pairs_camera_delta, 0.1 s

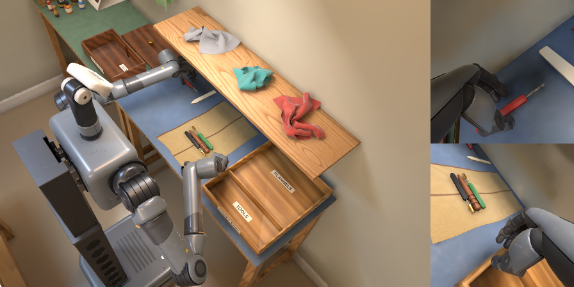R -3 112 1530, -4 57 82, 41 -74 53, 23, tips 17 27 124, 25 67 125, 6 67 125, -14 67 121. L -140 -323 1909, -5 57 82, -75 52 -40, 35, tips 17 -21 123, 26 -73 125, 6 -72 124, -15 -73 121. Base. Camera 2259, 5 -57 -82

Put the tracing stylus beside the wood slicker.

R: position x=+0 y=+0 z=+0 thumb thumb_x=+0 thumb_y=+0 thumb_z=+0 index index_x=+0 index_y=+0 index_z=+0 middle middle_x=+0 middle_y=+0 middle_z=+0 ring ring_x=+0 ring_y=+0 ring_z=+0 | L: position x=+0 y=+4 z=+5 rotation rx=+0.0 ry=-0.2 rz=-0.3 grip=-1 thumb thumb_x=+0 thumb_y=+0 thumb_z=+0 index index_x=+0 index_y=+0 index_z=+0 middle middle_x=+0 middle_y=+0 middle_z=+0 ring ring_x=+0 ring_y=+0 ring_z=+0 | base forward=+0 left=+0 turn_left=+0.0
